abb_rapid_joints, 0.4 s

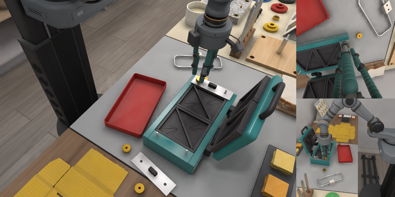R joints 5 -16 42 102 -10 42 152, 593 68 105, 0 0 -100, -48 87 0, 33. Torso joints 802. Base. Camera 748 -508 647, -35 54 -77, 84 55 1
MoveAbsJ [4.6,-16.5,42.3,101.6,-10.4,41.8,151.8], vmax, fine, tool0;
g_MoveTo 33.2;
Set_torso [801.8];
Set_base [0.0,0.0,0.0];

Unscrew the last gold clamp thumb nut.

MoveAbsJ [4.4,-16.3,44.9,101.8,-9.6,38.6,152.6], vmax, fine, tool0;
g_MoveTo 19.3;
